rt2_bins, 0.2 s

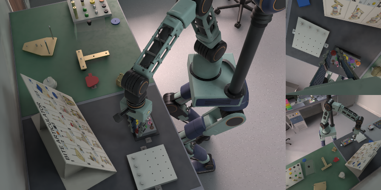R 352 371 102, 0 1 -100, 84 -54 0, 21. Base. Camera 325 976 1138, 0 -60 -80, -100 1 -1

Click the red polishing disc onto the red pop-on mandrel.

0 127 107 120 128 128 127 232 128 128 128
